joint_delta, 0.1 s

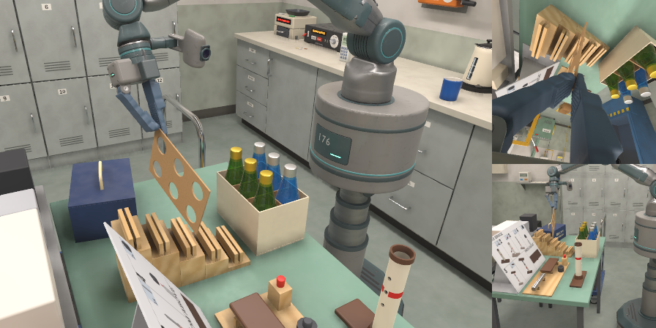R joints 6 54 57 25 76 -110, 735 33 304, -5 42 -91, -99 -11 0, 2. Torso joints 240. Base. Camera 1034 752 628, -52 -72 -46, -82 58 3

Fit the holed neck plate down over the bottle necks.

R465478501413521513498 B500500500
